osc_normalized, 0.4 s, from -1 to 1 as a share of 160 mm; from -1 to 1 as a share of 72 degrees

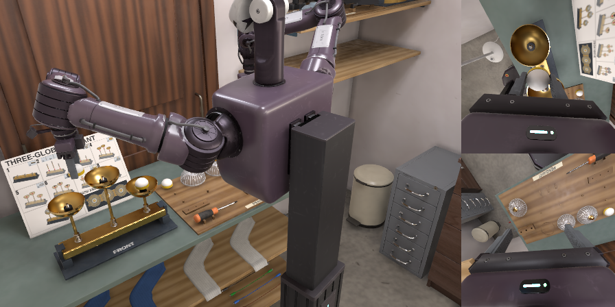R 424 -369 364, -7 -3 -100, 48 88 -6, 110. L 548 334 329, 0 0 -100, 82 -57 0, 46. Base. Camera -511 699 933, 62 -61 -49, -72 -70 -4

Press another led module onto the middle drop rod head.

[-0.002, 0.004, 0.002, 0.000, 0.000, 0.000, -1.00, -0.028, 0.187, -0.287, 0.002, -0.003, 0.071, 0.33, 0.000, 0.000, 0.000]
